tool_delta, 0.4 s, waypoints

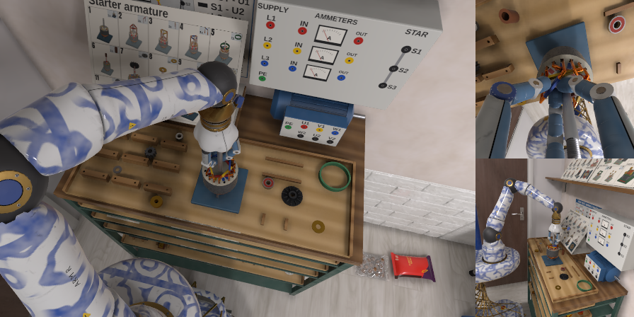R -24 644 361, -1 100 1, 50 2 -87, 6, tips 0 -14 145, 10 6 144, -6 5 145. Base. Camera 797, 4 87 48, 100 -4 0

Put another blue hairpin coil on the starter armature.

R500500495500500500505t500496500i502501501m497502500 B500500500
